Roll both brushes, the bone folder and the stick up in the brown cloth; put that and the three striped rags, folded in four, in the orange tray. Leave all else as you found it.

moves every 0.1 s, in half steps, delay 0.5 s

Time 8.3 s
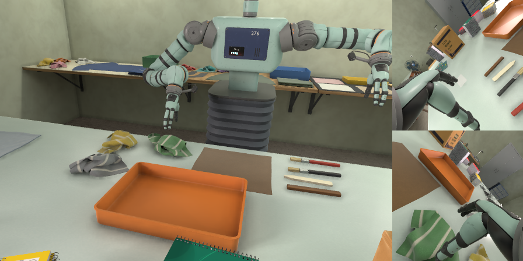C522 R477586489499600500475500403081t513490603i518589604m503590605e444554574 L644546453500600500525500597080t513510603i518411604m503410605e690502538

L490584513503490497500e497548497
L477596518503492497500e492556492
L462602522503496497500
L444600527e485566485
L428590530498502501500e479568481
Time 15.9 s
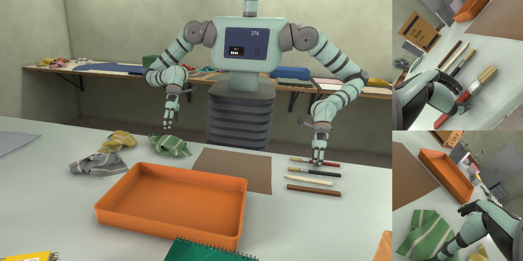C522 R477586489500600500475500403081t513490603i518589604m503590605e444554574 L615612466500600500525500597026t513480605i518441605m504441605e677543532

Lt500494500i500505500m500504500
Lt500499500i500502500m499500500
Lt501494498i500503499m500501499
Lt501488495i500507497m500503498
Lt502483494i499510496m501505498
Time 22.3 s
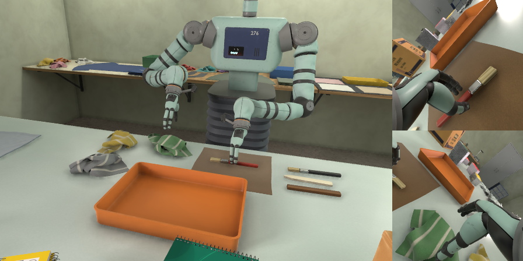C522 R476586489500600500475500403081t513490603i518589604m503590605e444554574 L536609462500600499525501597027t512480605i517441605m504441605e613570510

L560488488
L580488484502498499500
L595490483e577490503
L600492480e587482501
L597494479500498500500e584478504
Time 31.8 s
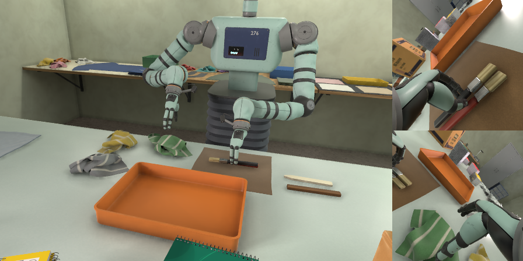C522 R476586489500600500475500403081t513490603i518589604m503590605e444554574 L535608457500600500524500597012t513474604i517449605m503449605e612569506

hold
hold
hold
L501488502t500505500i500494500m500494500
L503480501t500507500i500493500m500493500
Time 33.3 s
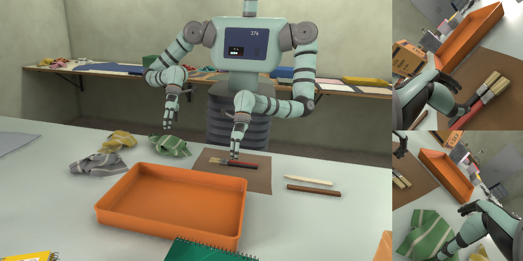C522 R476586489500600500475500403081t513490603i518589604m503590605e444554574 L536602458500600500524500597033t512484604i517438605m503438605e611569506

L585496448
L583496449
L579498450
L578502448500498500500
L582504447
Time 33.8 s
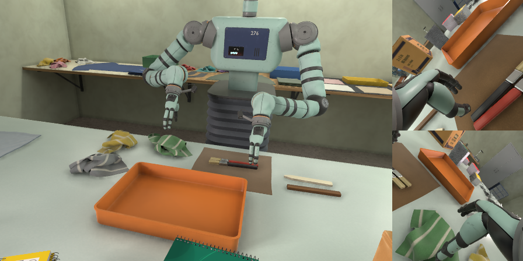C522 R476586489500600500475500403081t513490603i518589604m503590605e444554574 L552601446499600500524500597034t512484604i518437605m503438605e623566503

L582504447
L577506451499498498500e538470487
L569506457
L552508468
L533508480
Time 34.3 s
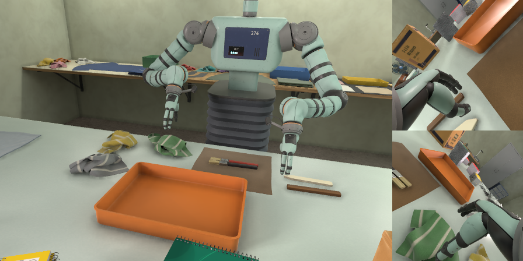C522 R476586489500600500475500403081t513490603i518589604m503590605e444554574 L575601432499600500523500597034t512484604i518437605m503438605e639559499

L516510491
L506512500
L503514503
L503516501
L503516501
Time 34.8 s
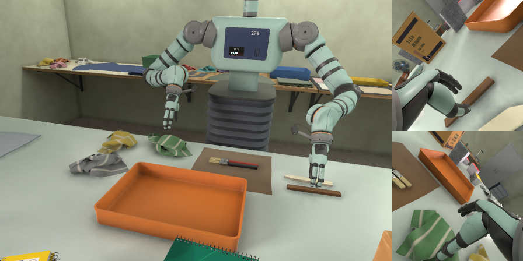C522 R477586489500600500475500403081t513490603i518589604m503590605e444554574 L593604420500600500522500598034t512484604i518437605m503438605e649552497

L503514501
L501510502
L501506502
hold
hold
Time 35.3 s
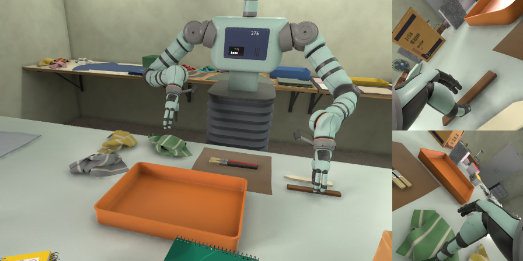C522 R476586489500600500475500403081t513490603i518589604m503590605e444554574 L594609419500600500522500598034t512484604i518437605m503438605e648553497

hold
L501498502
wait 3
L501498502
hold
Lt500495500i500505500m500505500
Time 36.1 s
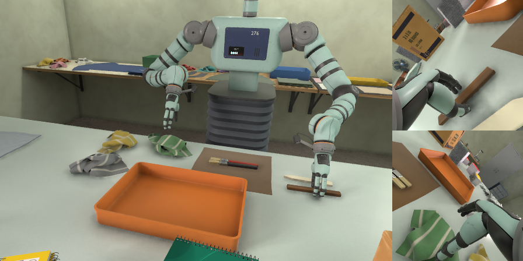C522 R476586489500600500475500403081t513490603i518589604m503590605e444554574 L595611419500600500522500598034t512484604i518437605m503438605e647554497

hold
Li500505500m500505500
Lt500496500i500505500m500505500
Li500505500m500505500
Lt500497500i500505500m500505500
Lt500496500i500505500m500505500
Li500505500m500505500
Lt500501500i500505500m501500500
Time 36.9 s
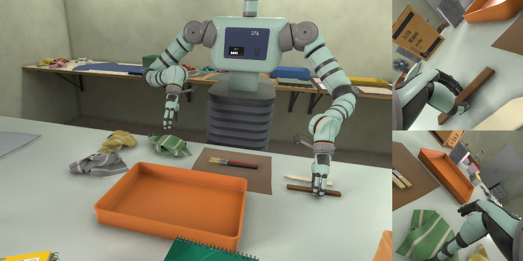C522 R476586489500600500475500403081t513490603i518589604m503590605e444554574 L595612419500600500522500598024t513479604i518443605m503443605e647554497

Lt500495499i499503499m500502499
L501500502t501488496i499506497m500503498
Lt502482494i499509496m500505497
Lt502483495m500505498
hold
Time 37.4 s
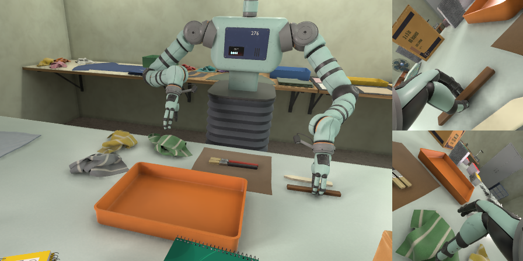C522 R476586489500600500475500403081t513490603i518589604m503590605e444554574 L595612419500600500522500598015t513477605i518449606m503449606e647554497

hold
Lm501506498
hold
hold
L498488501
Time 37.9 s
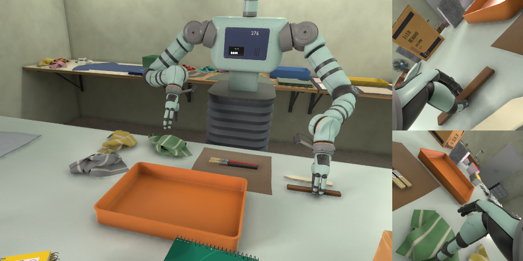C522 R476586489500600500475500403081t513490603i518589604m503590605e444554574 L595612419500600500522500598013t513475604i518450605m503449605e647554497

L498480501
L497474503
L495470504
L493470503
L489472505
L476474514
L459476526500498500500
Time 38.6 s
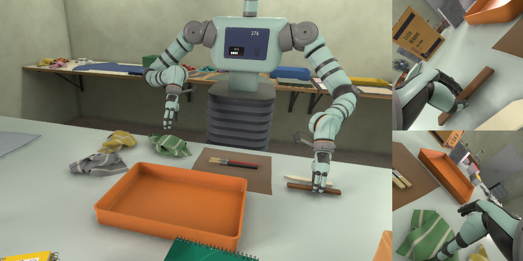C522 R476586489500600500475500403081t513490603i518589604m503590605e444554574 L594609419500600500522500598013t513475604i518450605m504449605e648553497

L437478537
L423478545
L415480550
L414484553501498502500
L417490551e445524503
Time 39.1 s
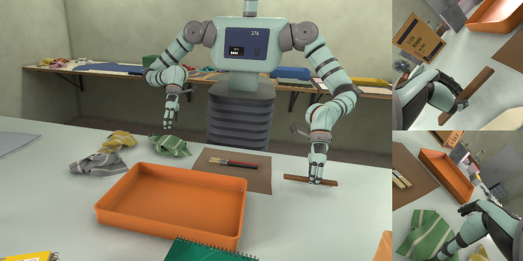C522 R477586489499600500475500403081t513490603i518589604m503590605e444554574 L590603421500600500522500598013t513475604i518450605m504449605e648553497

L418496549
L417502549
L414506553
L414510553
L420512548e435510511
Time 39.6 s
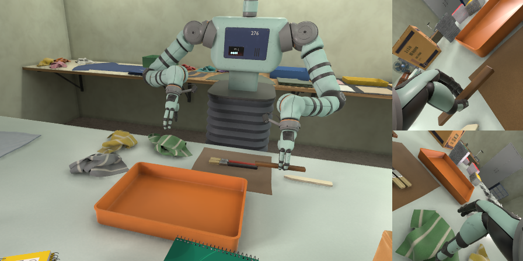C522 R476586489500600500475500403081t513490603i518589604m503590605e444554574 L568598434499600500520500598013t513475604i518450605m504449605e637560498

L436510539t500485495e450504505
L455510527
L477512514
L492512506
L497512503
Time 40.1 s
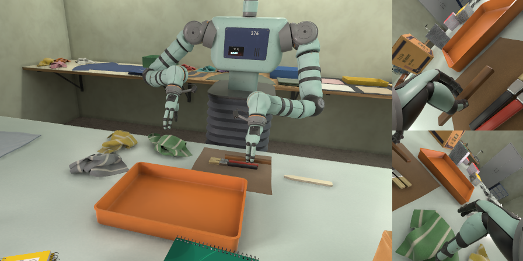C522 R476586489500600500475500403081t513490603i518589604m503590605e444554574 L544600447499600500520500598013t513475604i518450605m504449605e619566501

L499512503
L499512503
L499510503
L501508502
L503504501
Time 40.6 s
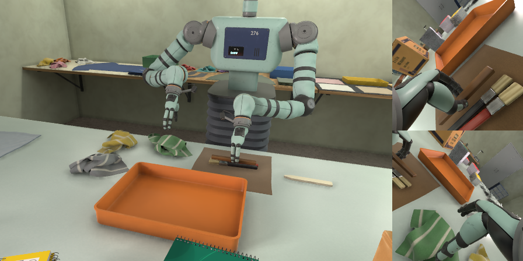C522 R476586489500600500475500403081t513490603i518589604m503590605e444554574 L535604452499600500520500598013t512475604i518450605m504449605e610567503

L503500501
hold
hold
Lt501489497i500507498m500505498
Lt500496499i500502499m500502499
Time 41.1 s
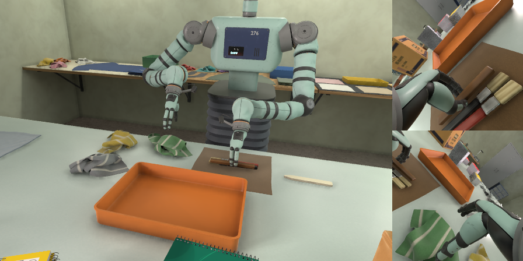C522 R476586489500600500475500403081t513490603i518589604m503590605e444554574 L534608453499600500520500598013t512475604i518450605m504449605e610567503

Lt500501500i500499500m500499500
Lt500501500i500499500m500499500
Lt500501500i500498500m500498500
Lt500502500i500498500m500498500
Lt500504500i500494500m500494500
hold
Lt500501500
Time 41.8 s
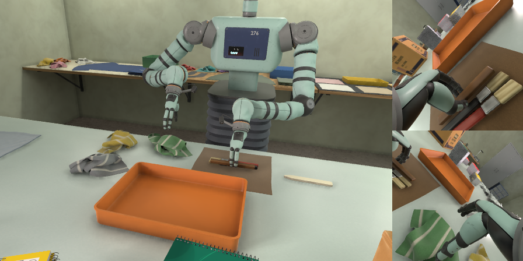C522 R476586489500600500475500403081t513490603i518589604m503590605e444554574 L534608453499600500520500598015t512476604i518449605m504449605e610567503

hold
Li500499500
Lt501500500
hold
hold
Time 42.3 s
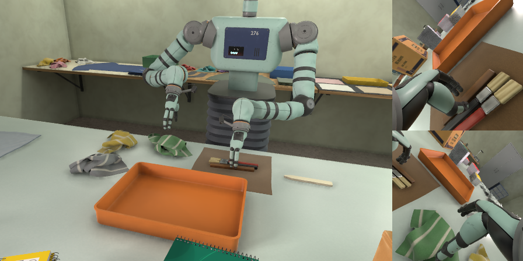C522 R476586489500600500475500403081t513490603i518589604m503590605e444554574 L534608453499600500520500598024t512480604i518443605m504443606e610567503

L501490502t500506500i500494500m500494500
L501482502t500507500i500493500m500493500
L503476501
L503474501
L501476502
L504480500t500502500i500498500m500498500
L520484496499502498500t500505500i500495500m500495500
L541488490t500505500e536496492
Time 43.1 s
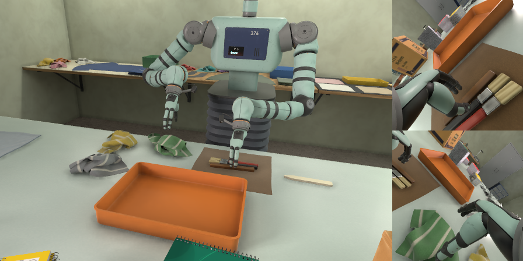C522 R476586489500600500475500403081t513490603i518589604m503590605e444554574 L534606453499600500520500598034t513484604i518437605m504437606e609567503

L564490482500502500500e556494490
L585490476500504500500e573492494
L595492474e583488496
L599494472500504500500
L591496473
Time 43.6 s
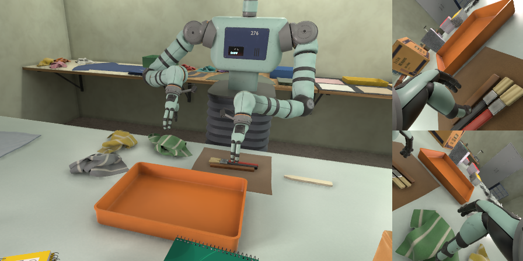C522 R476586489500600500475500403081t513490603i518589604m503590605e444554574 L536601452500600500521500598043t513488604i518433605m504433606e610567503

L583496477499504498500t500502500i500498500m500498500
L581498477t500505500i500495500m500494500
L581500477500502500500t500505500i500495500
L582504479502502499500
L580504478500504500500e560464503
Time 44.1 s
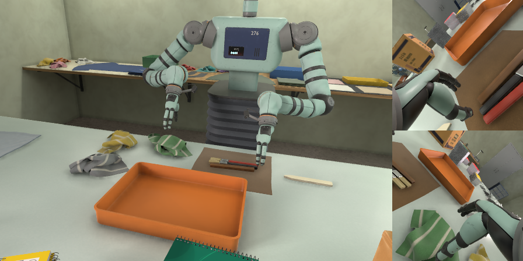C522 R476586489500600500475500403081t513490603i518589604m503590605e444554574 L558599445500600500524500597049t513492604i518430605m504430606e631564502

L574504480
L566502482500502500500
L550502486
L534502493
L518500497
